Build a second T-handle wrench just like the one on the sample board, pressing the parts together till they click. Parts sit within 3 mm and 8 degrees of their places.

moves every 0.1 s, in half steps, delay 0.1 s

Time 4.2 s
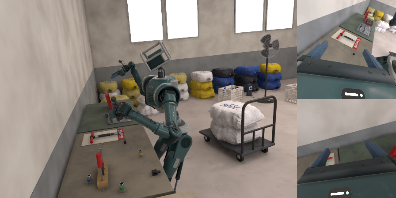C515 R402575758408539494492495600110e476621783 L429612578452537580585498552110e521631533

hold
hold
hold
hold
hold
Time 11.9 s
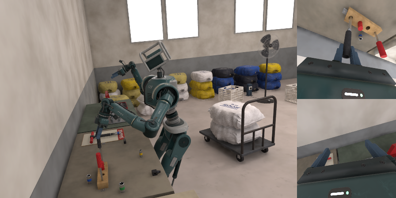C515 R403574760408539496493495600110e477621785 L408637549463591483542500409021e491622535

L500514500
L500512500
L500508500
hold
hold
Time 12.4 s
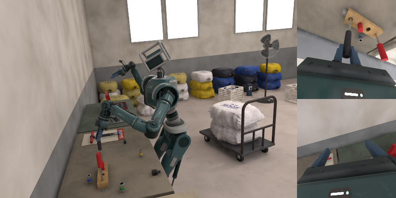C515 R403574760408539496493495600110e477621785 L408640548463591483542500409021e492623535

hold
L500508500
L500520500
L500538500e512506498
L498552500e516510498
L498564500
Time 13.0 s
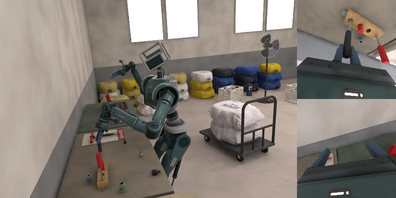C515 R403574760408539496493495600110e477621785 L408644548463591483542500409021e494624534

L500568500
L498568500
L498558500
L498546500
L498532500
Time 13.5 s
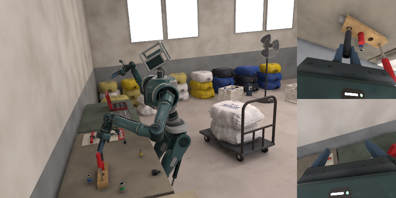C515 R403574760408539496493495600110e477621785 L409661548463591483542500409021e498629535

L498520500
L498510500500500500521
hold
hold
L500500500
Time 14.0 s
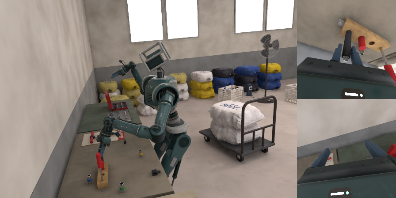C515 R403574760408539496493495600110e477621785 L408666548463591483542500409032e499630536

hold
hold
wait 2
L504490502500500500495
L510478504
L518458510
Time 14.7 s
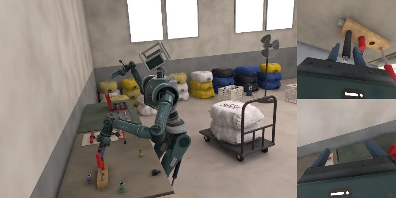C515 R403574760408539496493495600110e477621785 L409665548463591483542500409037e499630535

L526444520
L532444538502504498500
L536456558502510498500
L537478584504518496500
L535498604506526494500
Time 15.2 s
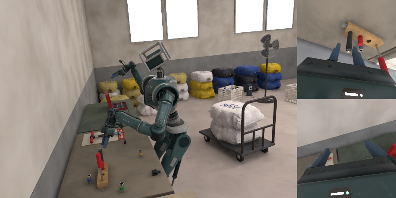C515 R403574760408539496493495600110e477621785 L416653556463592485539501408037e500627534

L533516612506530494500
L533524614504530496500
L535528614504530496500
L535528612504530496500
L537528612502530496500
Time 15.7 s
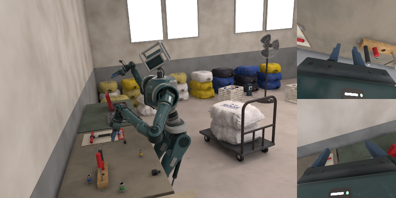C515 R403574760408539496493495600110e477621785 L425656585464593498515503401037e495633538

L539528610500530496500
L539530608498530498500
L539532606498530498500
L535536602498532498500
L529542596496534498500
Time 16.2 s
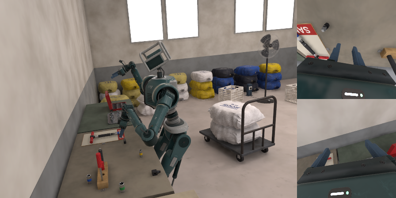C515 R403574760408539496493495600110e477621785 L435664614467594506488503401037e486642550

L519546574496530498500e478518538
L510544552498522498500
L502534528498512498500
L498522510
hold
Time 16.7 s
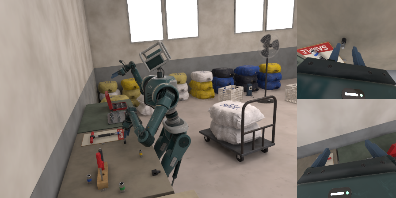C515 R403574760408539496493495600110e477621785 L439675631471595510466500406037e481648560

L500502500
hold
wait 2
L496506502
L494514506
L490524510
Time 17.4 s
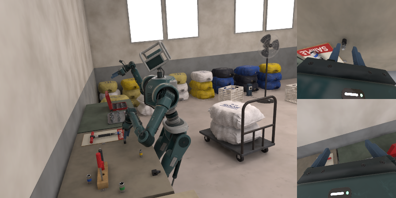C515 R403574760408539496493495600110e477621785 L439676631471595510466500406037e481648560

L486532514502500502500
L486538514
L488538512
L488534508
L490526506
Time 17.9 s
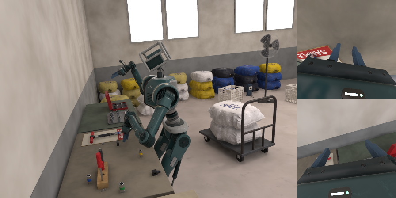C515 R403574760408539496493495600110e477621785 L436685635471595511465500406037e482651562

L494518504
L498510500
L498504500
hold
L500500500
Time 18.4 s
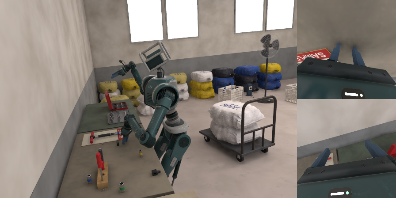C515 R403574760408539496493495600110e477621785 L434689635470595511465500406037e483652563

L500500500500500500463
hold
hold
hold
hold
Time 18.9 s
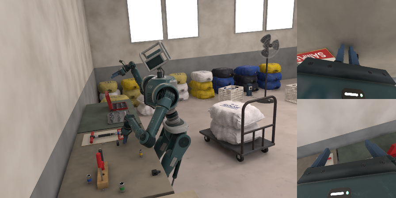C515 R403574760408539496493495600110e477621785 L434689635470595511465500406010e483652563

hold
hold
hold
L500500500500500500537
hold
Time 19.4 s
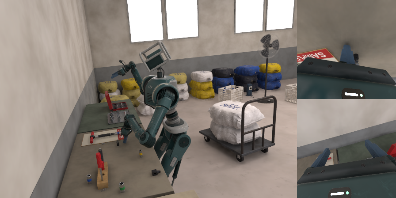C515 R403574760408539496493495600110e477621785 L434689635470595511465500406000e483652563

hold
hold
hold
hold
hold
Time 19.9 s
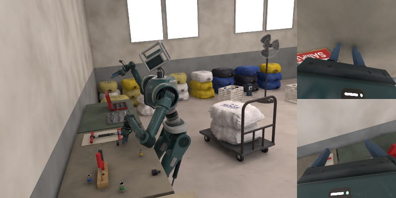C515 R403574760408539496493495600110e477621785 L434689635470595511465500406037e483652563

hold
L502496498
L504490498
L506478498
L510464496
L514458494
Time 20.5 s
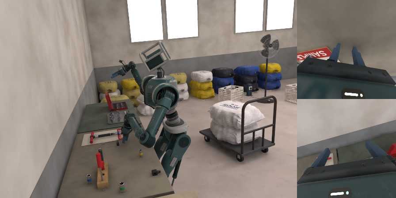C515 R403574760408539496493495600110e477621785 L435686635470595511465500406037e483651563

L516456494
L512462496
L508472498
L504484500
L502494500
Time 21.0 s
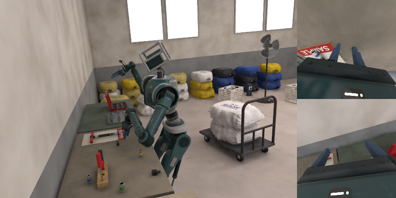C515 R403574760408539496493495600110e477621785 L438676634470595511465500406037e481649562

hold
hold
L492496492500498500500
L480492484500496500500
L464488474500492502500
L454488468500488502500
